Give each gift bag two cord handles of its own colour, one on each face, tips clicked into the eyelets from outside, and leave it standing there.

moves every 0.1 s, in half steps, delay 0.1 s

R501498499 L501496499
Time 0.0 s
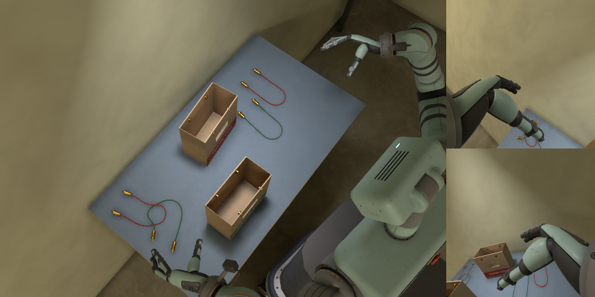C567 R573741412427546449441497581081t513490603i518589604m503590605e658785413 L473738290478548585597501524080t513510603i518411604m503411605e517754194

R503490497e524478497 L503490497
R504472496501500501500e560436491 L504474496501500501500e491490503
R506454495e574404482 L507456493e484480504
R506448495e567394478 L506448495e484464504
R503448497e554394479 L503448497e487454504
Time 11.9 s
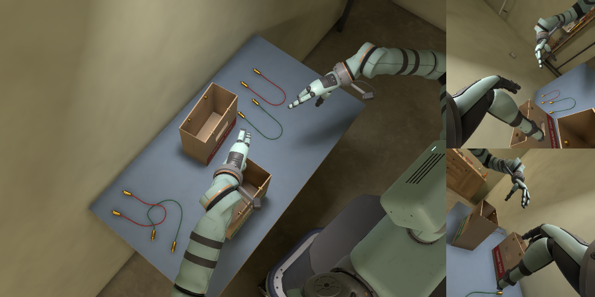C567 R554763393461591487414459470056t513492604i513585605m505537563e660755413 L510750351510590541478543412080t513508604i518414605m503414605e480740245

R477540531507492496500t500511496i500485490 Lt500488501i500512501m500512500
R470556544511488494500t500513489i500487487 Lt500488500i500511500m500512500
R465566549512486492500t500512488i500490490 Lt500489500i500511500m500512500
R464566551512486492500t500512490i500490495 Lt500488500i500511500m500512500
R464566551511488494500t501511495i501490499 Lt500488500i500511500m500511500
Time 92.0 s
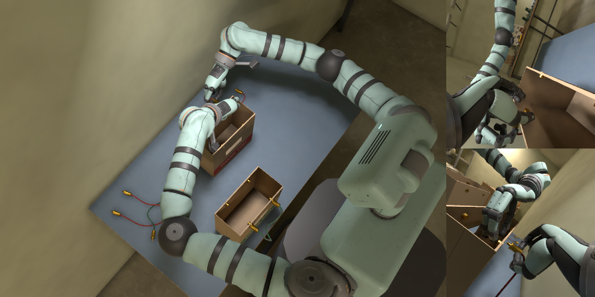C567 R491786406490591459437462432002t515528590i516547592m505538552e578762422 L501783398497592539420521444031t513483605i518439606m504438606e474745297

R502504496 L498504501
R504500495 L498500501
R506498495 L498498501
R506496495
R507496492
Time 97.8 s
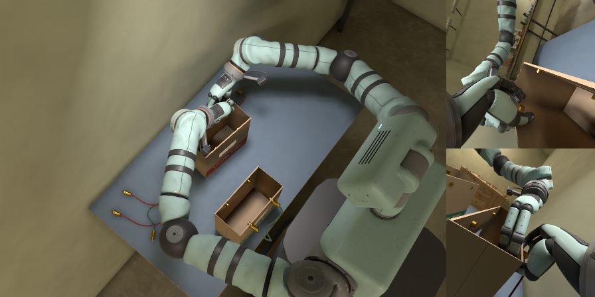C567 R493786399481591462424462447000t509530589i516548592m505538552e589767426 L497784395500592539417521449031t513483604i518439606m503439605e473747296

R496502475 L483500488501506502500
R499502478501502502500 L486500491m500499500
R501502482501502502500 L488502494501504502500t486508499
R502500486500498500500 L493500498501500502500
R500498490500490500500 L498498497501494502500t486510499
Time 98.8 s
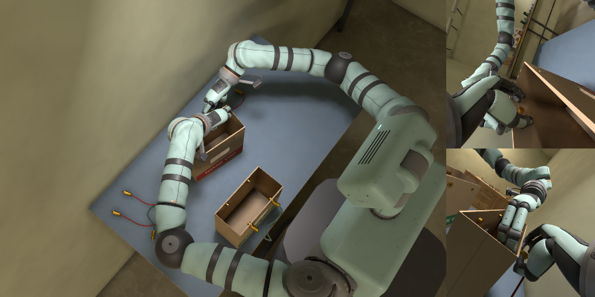C567 R490787396483591461428462442004t509528589i515550593m505538552e585767424 L495785392498592540419521446037t505489604i518439606m503438605e472747291

Rt500499499i500499499 L502496499t505495500i499503499m501501500
Rt500493500i499506498m500499502 L502496499500500500500t508484499i499508498m501504499
Rt503492502i499507499m500499505 Lt509475496i499513496m501507498
Rt505493502i499508499 Lt506478495m500507498
Rt505499501i500503500m500500505 Lt502506502i500492502m500497501
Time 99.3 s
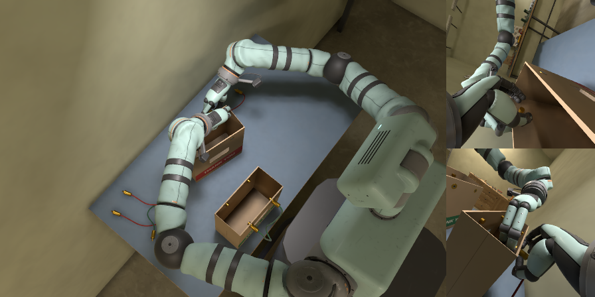C567 R491787396484590460429462441013t510521590i514556591m505537555e584767424 L495785392497592540419521445015t512473602i517448603m504443604e471747291

R502492499t503502500i500499500m500500505 L503492498
R500482500m500500505 L504484495
R498468504502502499500 L506470491
R498456507503506500500m500500502 L510456487t500502500
R498458517501514502500 L512452489e496468495
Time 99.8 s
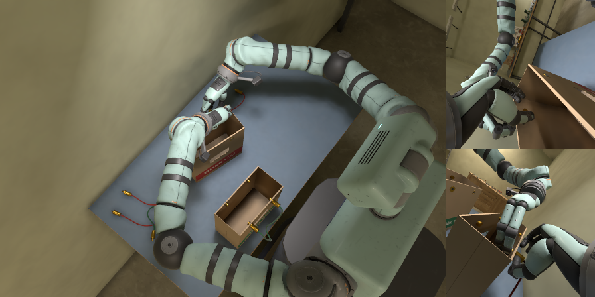C567 R490781397484591462428463442012t514522590i514556591m505537562e584763425 L496779390497592540419521445031t513483605i517438606m504439605e471743290

R493476530501526502500 L512458489
R490496543503534500500 L508470491
R490514543502536499500
R490524543502538499500
R489526541503538500500
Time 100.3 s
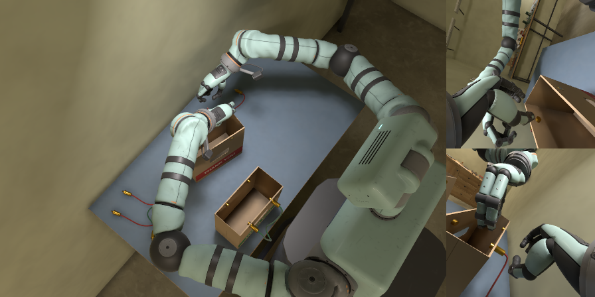C567 R487781407475591468415463463011t514523590i514556591m505537562e589762428 L498773389497592540419521445031t513482605i517438606m504439605e470739289

R495522539503536500500
R504522535502536499500
R516520531500536500500
R528516524496536501500e544494515
R537514519496536501500e550496512
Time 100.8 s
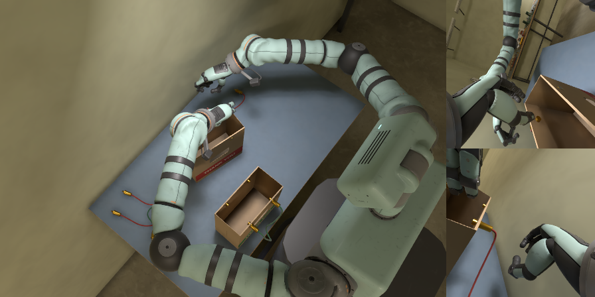C567 R488788418466592479407464494011t514523590i514556591m505537562e599762431 L498773389497592540419521445031t513483605i517438606m504439605e470739289

R545512516496536501500
R548512514495536504500
R548512514494536505500
R547512515494536505500 L500496497
R547512515495536504500
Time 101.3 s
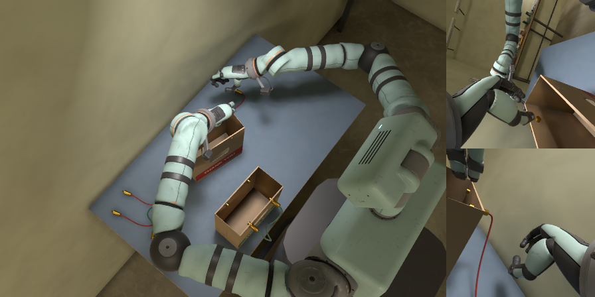C567 R501792424457589488413462531011t514523590i514556591m505537562e614768430 L498773389497592540419521445031t513483605i517438606m504439605e470739289

R547512515495536504500
R545512513495536504500
R545512513495536504500
R547514515496536505500
R542514513496536505500
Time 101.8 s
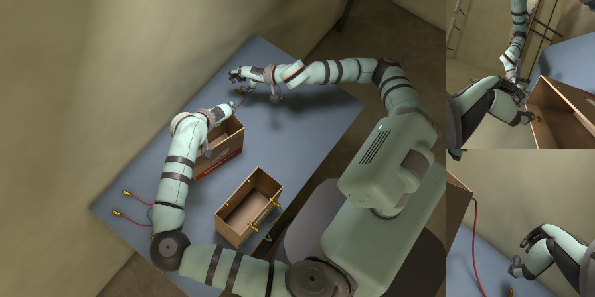C567 R512796428451587498428461557011t514523590i514556591m505537562e625779424 L498773389497592540419521445031t513483605i517438606m504439605e470739289

R536514511497536502500
R524514509496536498500e493538475
R513512508495536496500e476536475
R504514505494536495500e461538472
R498514504494536492500e448538472
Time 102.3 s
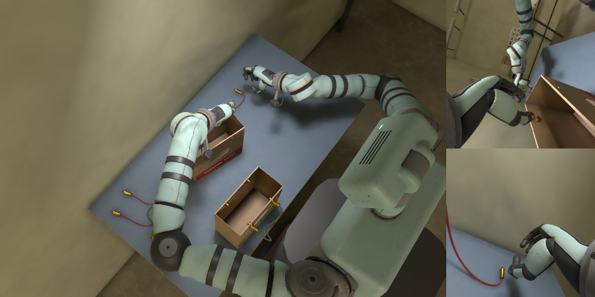C567 R519801432453588512454464582011t514523590i514556591m505537562e623790417 L498773389497592540419521445031t513483605i517438606m504439605e470739289

R494514502491534492500e441536469
R492512503491534492500e440532468
R492512503491534492500e441528465
R494512502491534494500e441526462
R494512502489536496500e441522462
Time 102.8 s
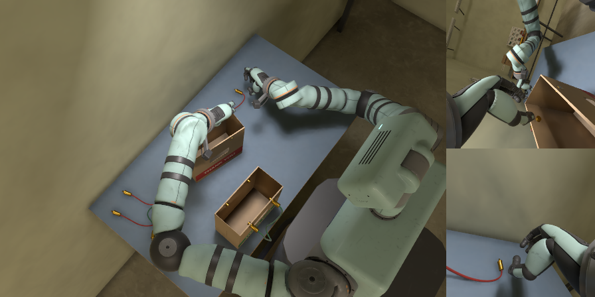C567 R518805434464592517478474594011t514523590i514556591m505537562e608799407 L498773389497592540419521445031t513483605i517438606m504439605e470739289

R494512505489536496500
R494512505491534494500
R494512505489534496500
R494512505489534498500
R495514504489534498500
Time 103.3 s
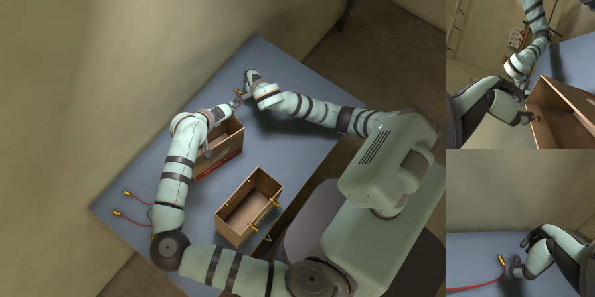C567 R516809436473595517510485598011t514523590i514556591m505537562e593803396 L497773389497592540419521445031t513483605i517438606m504439605e470739289

R495514504489534498500
R495512506490534500500
R495512506490534500500e454486480
R496514505488534501500e457484483
R496510505491530502500
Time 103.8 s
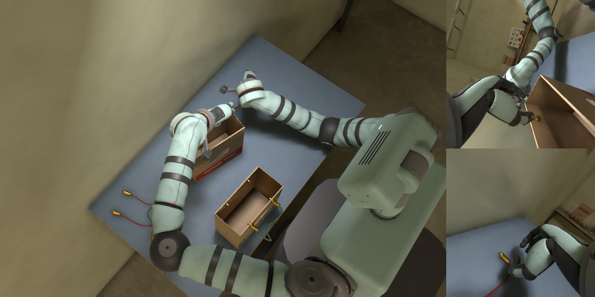C567 R515814437478597514541496591011t514523590i514556591m505537562e580801388 L497773389497592540419521445031t513483605i517438606m504439605e470739289

R497506502494520502500
R500502500497510502500
R502498499500504500500
hold
R502496499500500500500
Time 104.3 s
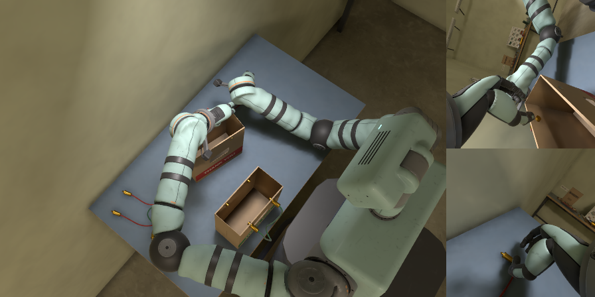C567 R514816438479597513553500585011t514523590i514556591m505537562e576799386 L497773389497592540419521445031t513483605i517438606m504439605e470739288

hold
R503502500
R504514502
R507530502
R505548504
R505548504
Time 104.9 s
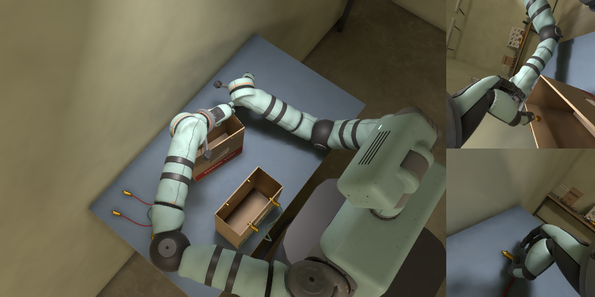C567 R514821439479597513553500585011t514523590i514556591m505537562e579800387 L497773389497592540419521445031t513483605i517438606m504439605e470739289

R504534502
R502516499e507498512
R502506499
R502502499
hold
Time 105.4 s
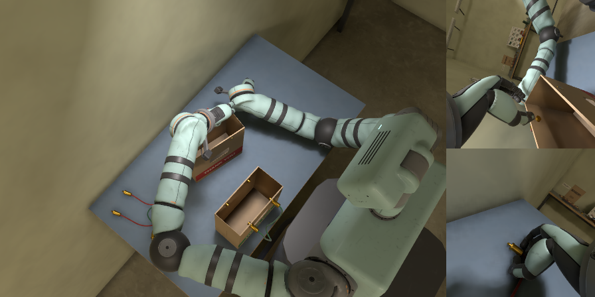C567 R515828439479597513553500585011t514523590i514556591m505537562e581801389 L497773389497592540419521445031t513483605i517438606m504439605e470739289

R502500499
Rt500502501i500498501
Rt500504501i500496501
Ri500495500
Ri500495500
Rt500502500i501495500
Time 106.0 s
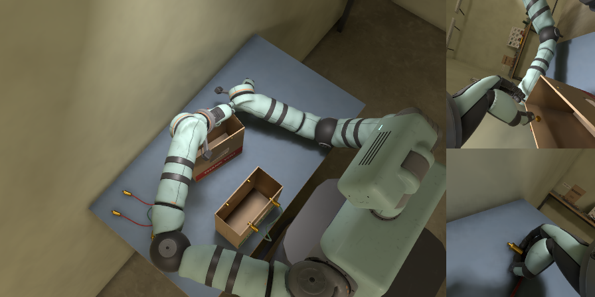C567 R515828439479597513553500585006t515526590i515551592m505537562e581801389 L497773389497592540419521445031t513483605i517438606m504439605e470739289

Rt500502500i501495500
Rt500502500i501495500
Rt500501499i500497498
Rt501508496i501492495m500500498
Rt502515492i503487490m500500497
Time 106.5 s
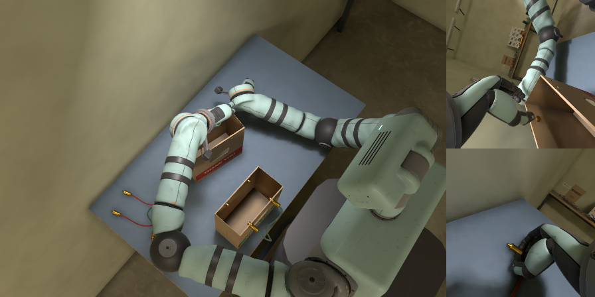C567 R515828439479597513553500585003t515527590i515547591m505537562e581801389 L497773389497592540419521445031t513483605i517438606m504439605e470739289

Rt502516491i503486490 L500496497
R503490498t502517492i503485491m500500497 L488496491498504504500
R502482499t502515493i503487493m500500497 L473496481495508506500
R498474501500496500500t501510496i501490496 L456496468493512510500
R494466502502490499500t501506498i501493497m500500497 L441498459491516514500
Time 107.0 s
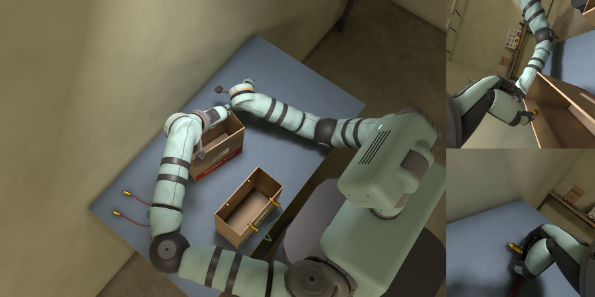C567 R514826439479597512552500585001t515529589i517547591m505537557e580801388 L491773385495593537415515449031t513483605i517438606m504439605e470738286

R490464503506484498500 L435498457491518517500
R484468505508476497500m500500498 L439498459491518517500
R479470509509470498500t502507497m500500498 L461504472494512512500
R476470511509468498500 L483508488498504507500
R474470509509466498500 L495506496
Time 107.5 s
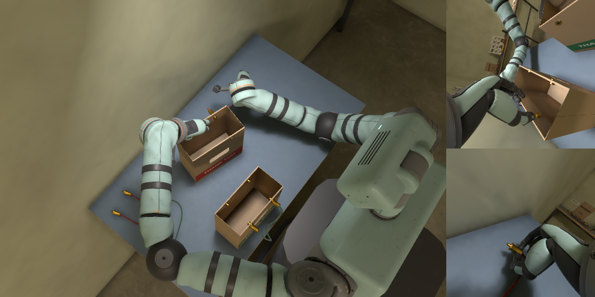C567 R509818441479597514531493595002t515528590i515547592m505537554e582798395 L478774377488594533409502460031t513483605i517438606m504439605e469738283

R474472509510464500500m500501498e515478546 L502500499498500501500
R476474511510464500500t502509496i502491495
R476472511508464501500t502511494i502490493
R474470509510466503500t502513493i503488492
R476472508510466503500t502515492i502487491
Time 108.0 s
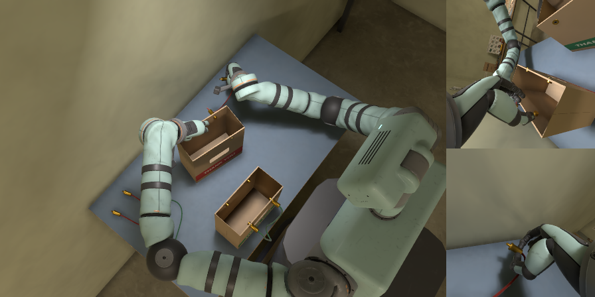C567 R501811444474595516498483599002t515528590i517547591m505538552e586793405 L478775377487594532409502460031t513483605i517438606m504439605e469738284

R479472509510464503500t502516491i501485490
R483470508510464503500i503485490
R491468504508464504500t502516491e527474539
R498466501508464504500t502514493i502486491e535474539 Le501494504
R507466500506466505500t503515492i503485490e538476534
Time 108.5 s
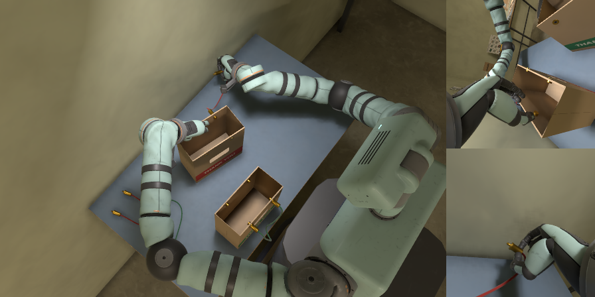C567 R497803446467593514466474590001t515529589i516547591m505538552e593786415 L478775377488594532409502459031t513483605i517438606m504439605e469737283

R512466496506466505500t503516492
R514464495506464505500t502514492i502486491
R515464496506464505500t502515492 L500498497
R515464496506464505500t502516491i503485490
R512464496506464505500
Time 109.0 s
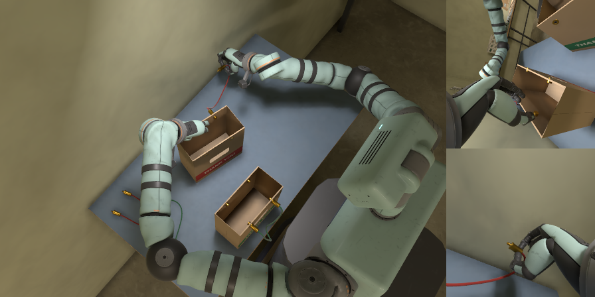C567 R500794445459591508440467572001t515529589i516547591m505538552e605780423 L478775376488594532409502459031t513483605i517438606m504439605e469737283

R512464496505464506500
R514464495505464506500
R515464496505466506500
R515464496503466508500
R514464495503464508500
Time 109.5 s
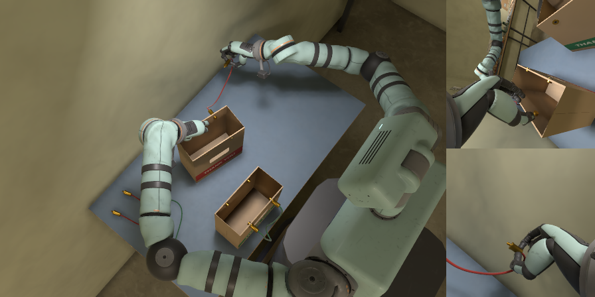C567 R503785444453588497422460547001t515529589i516547591m505538552e615770430 L478775377487594532409502459031t513483605i517438606m504439605e469737283

R512464496503464508500
R511466494502464506500
R507468490502464506500
R497472477502464506500
R485476464501464504500t502512494i502488492
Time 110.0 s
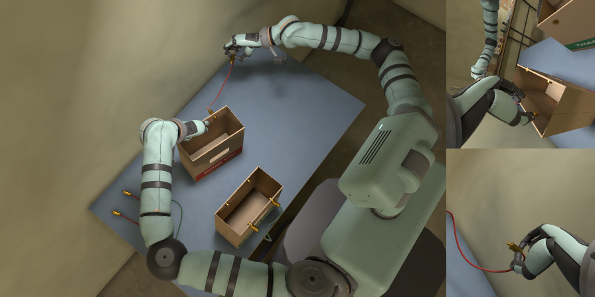C567 R505777441451585483413454518001t515529589i516547591m505538552e618760433 L478775377487594532409502459031t513483605i517438606m504439605e469737283

R472486446500462500500t501508497i501492496
R461494432500462497500t501506498i501493497
R453498422502464496500i501493496
R448500419501464494500t501507497
R446502416502464493500
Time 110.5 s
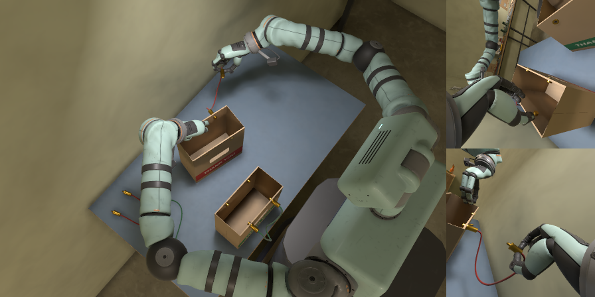C567 R492777421463587467412456483002t515528590i515547591m505538552e601763431 L478775377487594532409501459031t513483605i517438606m504439605e469736283

R446502416504464495500
R447500417504464495500
R447500417502466496500t501509496i502491495
R445502414503466498500t501511495i502490494
R444504417505468496500t501513493i502488492
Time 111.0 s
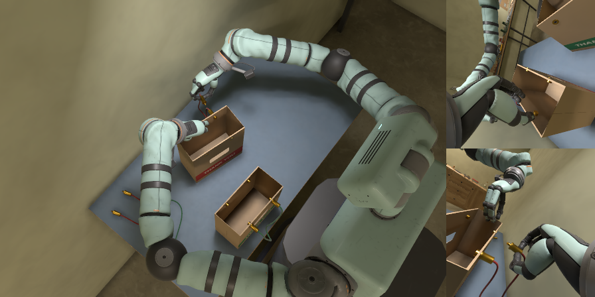C567 R479778400478589460419460456002t515528590i517547591m505538552e577762421 L478775377487594532409502459031t513483605i517438606m504439605e469736283

R449504433503478498500t502515492i502487491
R460504450502488499500t503516491i502485489
R474502469t503516491
R485500484
R495498494t502513494i503488493
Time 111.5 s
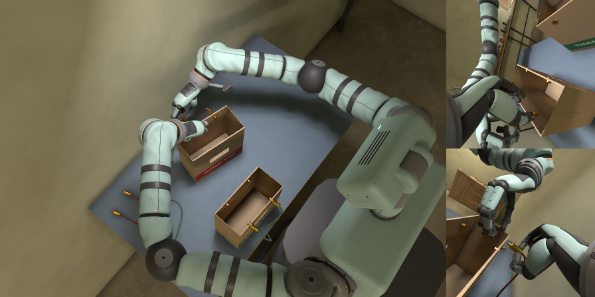C567 R468780388484590459424462446001t516528590i516547591m505538552e563759412 L477775376487594532409502459031t513483605i517438606m504439605e469736283

Rt501508497i502492496
Rt501507498i501493497
Rt501507497i501493496
hold
hold
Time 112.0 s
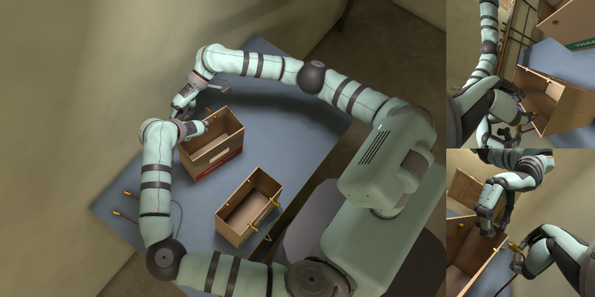C567 R468780388484590459424462447002t516528590i515547591m505538552e563759412 L477775376488594532409502459031t513483605i517438606m504439605e469736283

L504496499
hold
R504496499 L503496500
hold
hold
